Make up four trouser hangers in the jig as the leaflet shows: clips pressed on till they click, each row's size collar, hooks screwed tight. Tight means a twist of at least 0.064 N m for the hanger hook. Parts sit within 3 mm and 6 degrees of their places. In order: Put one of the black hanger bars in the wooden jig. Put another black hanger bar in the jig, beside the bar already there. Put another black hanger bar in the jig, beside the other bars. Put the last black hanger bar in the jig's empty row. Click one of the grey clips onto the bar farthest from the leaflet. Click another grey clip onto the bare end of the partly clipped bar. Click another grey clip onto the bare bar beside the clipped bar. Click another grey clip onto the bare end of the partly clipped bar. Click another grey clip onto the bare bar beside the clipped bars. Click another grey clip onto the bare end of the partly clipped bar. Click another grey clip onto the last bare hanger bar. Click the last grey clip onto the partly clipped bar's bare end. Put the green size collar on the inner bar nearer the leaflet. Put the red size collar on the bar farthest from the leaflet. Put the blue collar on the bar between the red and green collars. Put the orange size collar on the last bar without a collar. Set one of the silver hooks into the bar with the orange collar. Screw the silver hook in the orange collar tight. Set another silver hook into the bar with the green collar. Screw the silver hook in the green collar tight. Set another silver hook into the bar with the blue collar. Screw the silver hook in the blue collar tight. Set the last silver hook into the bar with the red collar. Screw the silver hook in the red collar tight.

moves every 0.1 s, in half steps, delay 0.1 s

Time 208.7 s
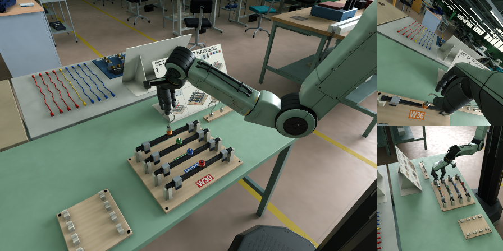C539 R483626427500600500461500592014t519540648i527573650m505573649r484573645e575593375

R504500496498434502500
R504500496498432502500
R502502498500434502500
R502502500500434500500
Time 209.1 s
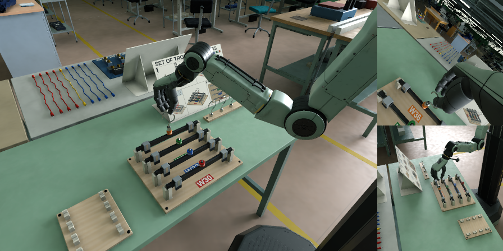C539 R484625427500600500421500561014t519540648i527573650m505573649r484573645e583595376

R504500498498434500500
R504500500498434500500
R504500500498434500500
R504500500498434500500
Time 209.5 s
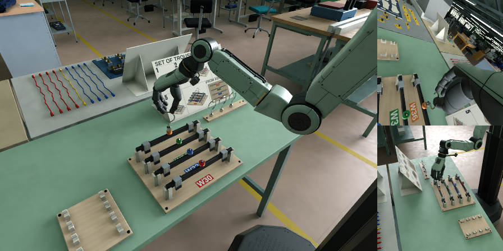C539 R484626426500600501401500514014t519540648i527573650m505573649r484573645e583595380

R504500502498434500500
R504500502498434500500
R504500502498434500500
R504500502498434498500
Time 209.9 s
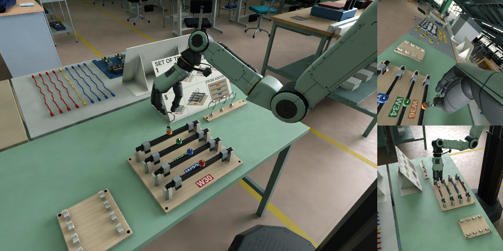C539 R485626426500600501407500464014t519540648i527573650m505573649r484573645e578591389

R504500502498432498500
R504500502498432498500
R502502504498434498500
R502508504498434498500
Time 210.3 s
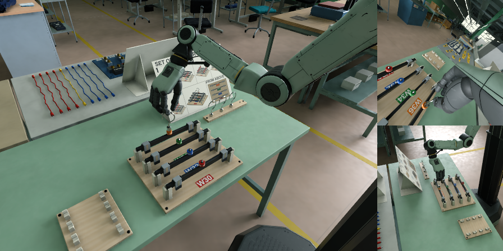C539 R486626427500600500442500419014t519540648i527573650m505573649r484573645e565581401

R502514502498436498500
R500512502500458500500
R500504500500484500500
hold
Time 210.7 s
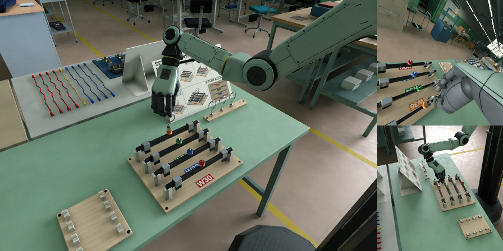C539 R486629428500600500471500404014t519540648i527573650m505573649r484573645e557575405

hold
R500504498500530500500
R498510498500558500500
R500508496500566500500
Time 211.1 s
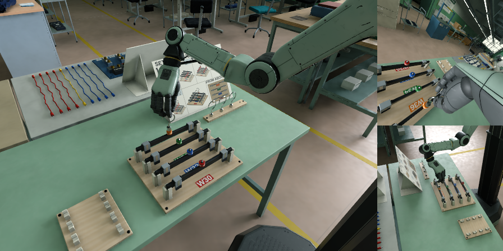C539 R486630427501600500451500413014t519540648i527573650m505573649r484573645e562579402

R500502496500566500500
R498502496500568500500
R496502498500568500500
R496502498500566500500m500499501
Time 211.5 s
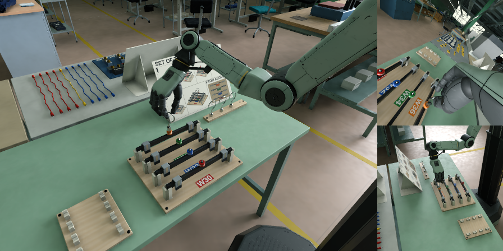C539 R485630427501600499414500448015t519539648i527573650m505573649r484573645e573588393

R498502498500566502500
R498500498502568502500t500500501
R496500498502568500500
R496500500500566500500
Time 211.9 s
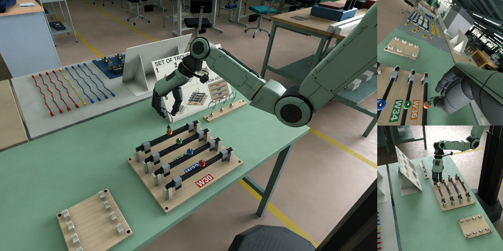C539 R485630426500600499400500491015t519539649i527573650m505573651r484573645e580593386

R496502500500566500500t501501500m500499499
R496502500502566500500
R496500500502564500500t501501499
R496500502502562500500
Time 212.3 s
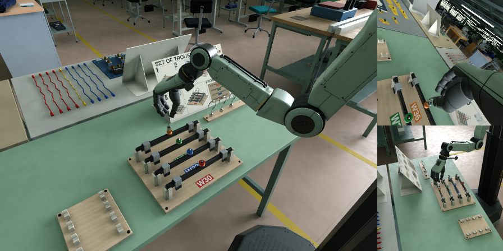C539 R484630426500600499408501540015t519539649i527573650m505573650r484573645e585595378

R496502502502564500500
R496500502502564500500t500501499
R498500502502566498500
R498500502500566498500
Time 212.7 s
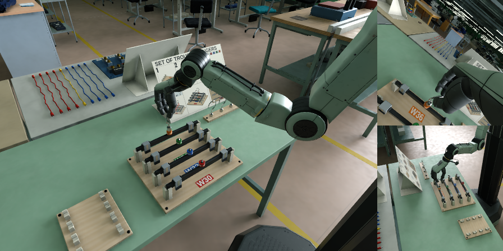C539 R483630427499600499438500579015t520539648i527573650m505573650r484573645e583595375

R498500504500566500500m501499499
R498500504502568498500t500501500
R498500504502568498500
R498500504500566498500
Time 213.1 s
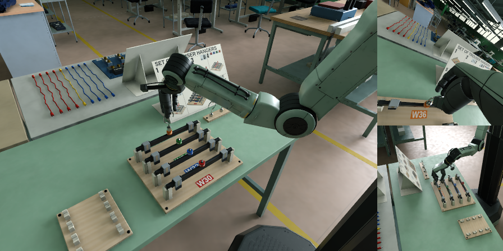C539 R483630428499600500485500599015t519539648i527573650m506573649r484573645e574593374

R500500504500566498500
R500500504500568498500t501501501m499499500
R502498502500564498500
R500496500500520498500
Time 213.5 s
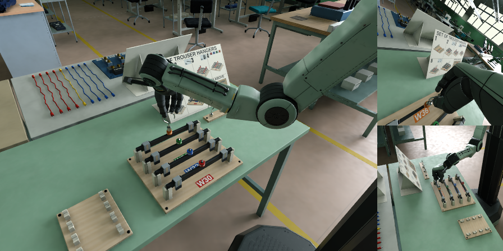C539 R483630429498600500536500593014t520540649i527573650m505573649r484573645e561586376

R498494498498466498500t500501500
R502488496498440498500
R504484496500434500500t499499499m500501500
R502486496500432500500
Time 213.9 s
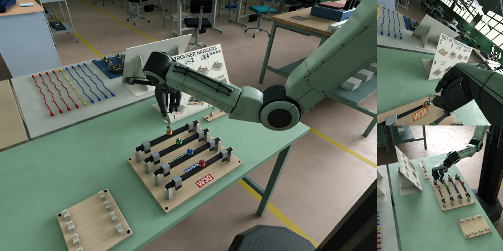C539 R483628428500600500512501599013t520540649i527573650m505572649r484573645e563587376

R500488496500432500500t500499500
R500494496500434502500
R502498496500434502500
R504500498500434502500
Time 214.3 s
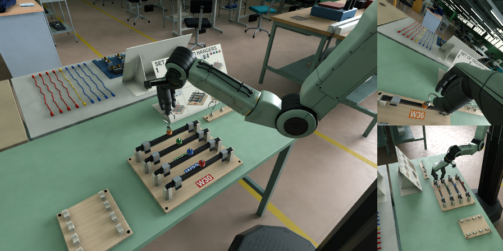C539 R483626427500600500461500592014t520539649i527573650m505573650r484573645e575593375

R504500498500434502500
R502500498500434502500
R502500498498434500500
R504502498498434500500
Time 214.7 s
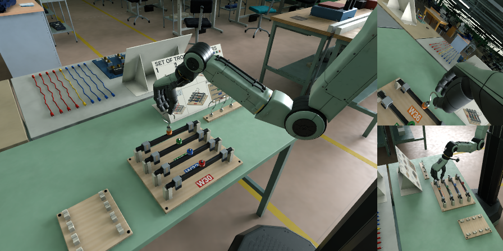C539 R484626427500600500417500556014t520539649i527573650m505573650r484573645e584595377

R504502498498434502500
R504500500498434500500
R504500500498434500500
R504500500498434500500
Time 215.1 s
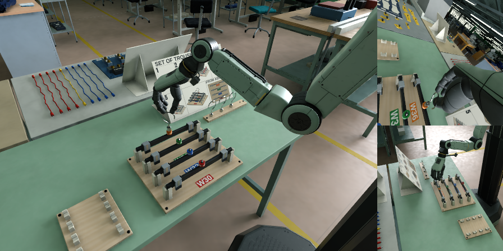C539 R484626426500600500401500514014t520539649i527573650m505573650r484573645e583595380

R504500502498434500500
R504500502498434500500
R504500502498434500500
R504500502498434498500
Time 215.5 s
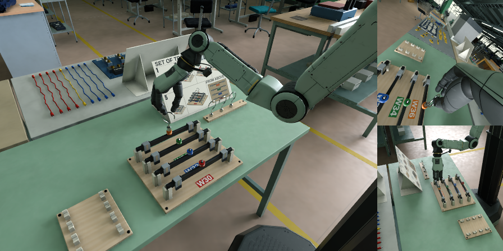C539 R485626426500600501407500464014t520539649i527573650m505573650r484573645e578591389

R504500502498434498500
R502500502498434498500
R502502502498434498500
R502508504498434498500
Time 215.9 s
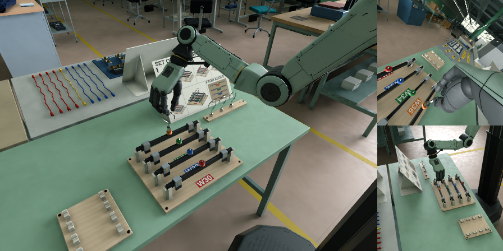C539 R486626427500600500437500423014t520539649i527573650m505573650r484573645e568584398

R502514504500436498500
R502512502500456498500
hold
R500498500500498500500
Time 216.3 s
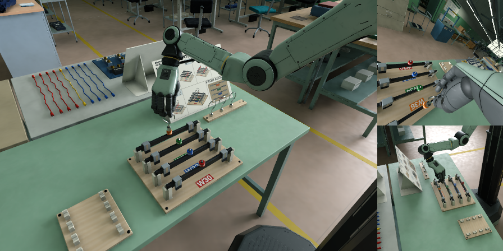C539 R486629428501600500471500404014t520539649i527573650m505573650r484573645e558575405

hold
R500500500500502500500
R500506498500524500500
R498510496500550500500
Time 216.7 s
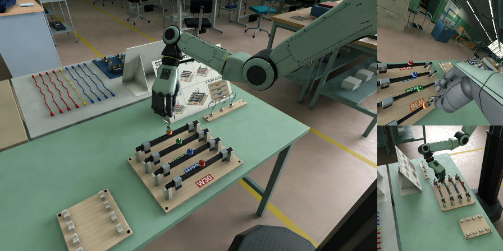C539 R486629428500600500468500405014t520539649i527573650m505573650r484573645e557574405

R500508496500564500500
R500502496500566500500
R500502496500566500500
R496502498500568502500
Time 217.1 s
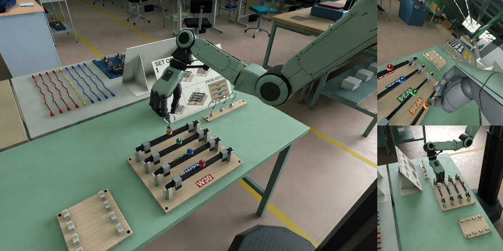C539 R486630427501600500428501431015t520539649i527573650m505573650r484573645e567583399

R496502498500568502500m500499500
R498500498500566500500
R498500498502566500500t500501499
R496502498502566500500
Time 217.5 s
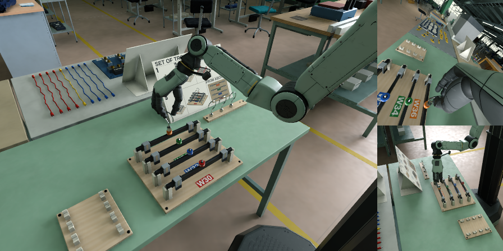C539 R485630426501600499403500476015t520539649i527573650m505573650r484573645e578591389

R496502500500566500500
R496500500500566500500
R496500500502566500500t500501500m501499500
R496500500502564500500
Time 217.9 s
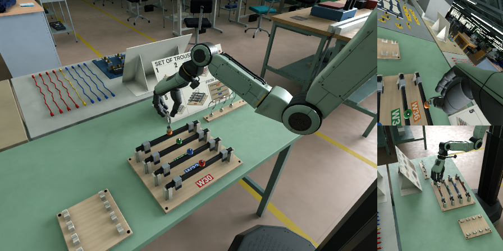C539 R484630426500600498404501526015t519539648i527573650m505573650r484573645e584595380

R496500502502562500500
R496502502502564500500
R496502502502564500500
R496500502502566498500m499499500
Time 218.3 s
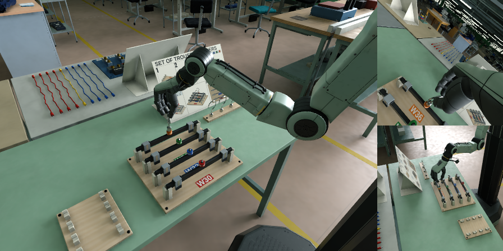C539 R484630427499600499427500569015t519539648i527573650m506573650r484573645e585596375

R498500502500566498500
R498500502500566498500t501502500
R498500504502566498500
R498500504502568498500
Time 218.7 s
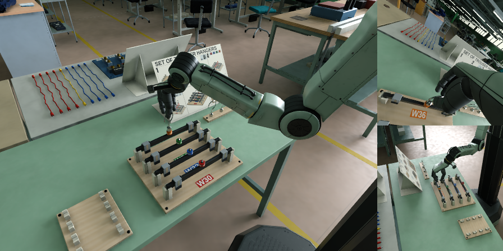C539 R483630427499600499470500595014t519540649i527573650m505573650r484573645e578594374

R498502504500568498500
R500500504500566498500
R500500504500566498500t500500501m500499499
R500500502498566498500
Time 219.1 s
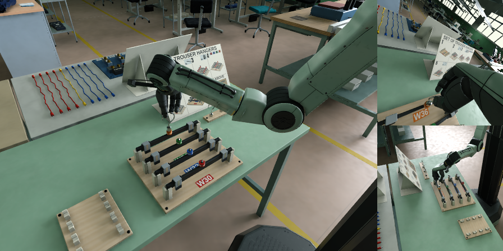C539 R483630429498600500521500598013t520541649i527573650m505573650r484573645e565589375

R500498500498532496500
R500494498500476496500
R500490496500442500500t500500499
R504484496500434500500t500499499
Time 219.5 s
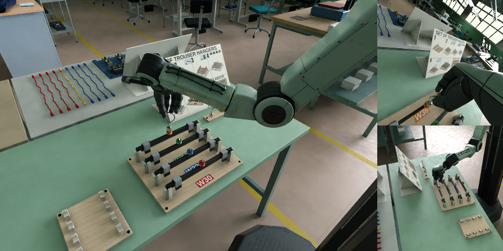C539 R482629428500600500527500596013t520540649i527573650m505572649r484573645e559585376

R504482496500432500500m500501500
R500488496500432500500
R500494498500434500500
R500498496500434502500
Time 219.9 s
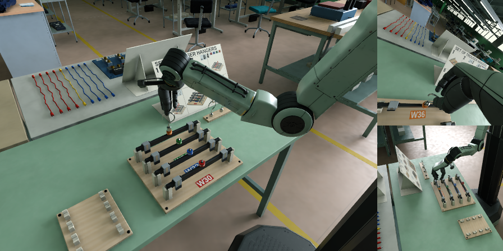C539 R483626428500600500469500595014t520539649i527573650m505573649r484573645e575593375

R502500496500434502500
R504500496500434502500
R504500498498434500500
R504502498498434500500
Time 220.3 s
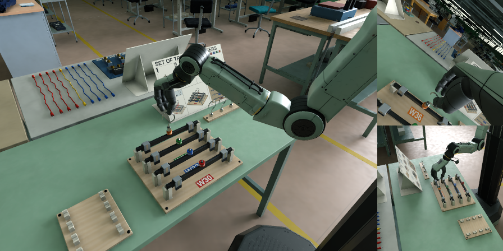C539 R483626427500600500431500572014t520539649i527573650m505573649r484573645e582595375

R502500500500434502500
R504500498498434502500
R504500498498434500500
R504500500498434500500
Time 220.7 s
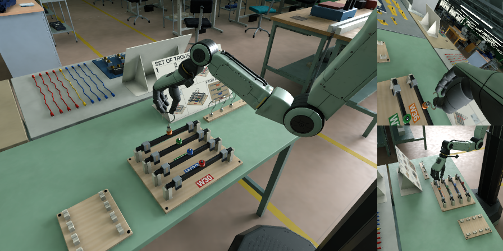C539 R484626426500600500404500529014t520539649i527573650m505573649r484573645e584595378

R504500502498434500500
R504502502498434500500
R504502502498434500500
R504500500498434498500
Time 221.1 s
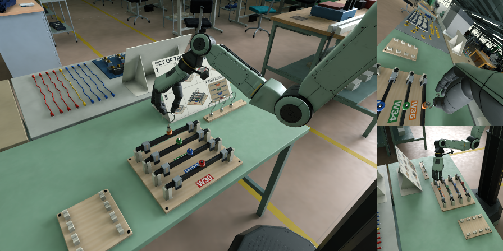C539 R485626426500600500402500479014t520539649i527573650m505573649r484573645e580592386

R504498502498434498500
R504498502498434498500
R504502502498434498500
R502504504498434498500
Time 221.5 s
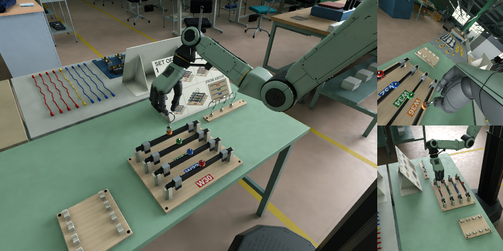C539 R486626427500600500430500429014t520539649i527573650m505573649r484573645e568584398

R502506504498432498500
R502512502498434500500
R502512502500452500500
R500504500500480498500
